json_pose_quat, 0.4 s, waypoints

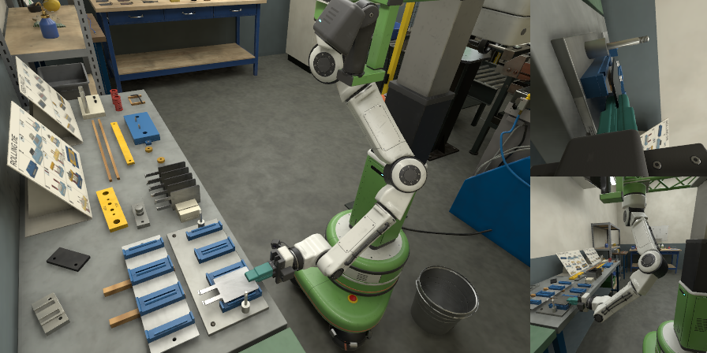R 688 226 40, 100 0 0, 0 0 100, 3. Base. Camera 976 741 841, -41 -68 -61, -87 48 5
{"arm": {"position": [0.688, 0.226, 0.040], "rotation": [0.500, 0.502, 0.500, 0.498], "gripper": 0.003}, "base": [0.000, 0.000, 0.000]}

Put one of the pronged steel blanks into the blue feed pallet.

{"arm": {"position": [0.691, 0.224, 0.030], "rotation": [0.504, 0.498, 0.496, 0.501], "gripper": 0.000}}
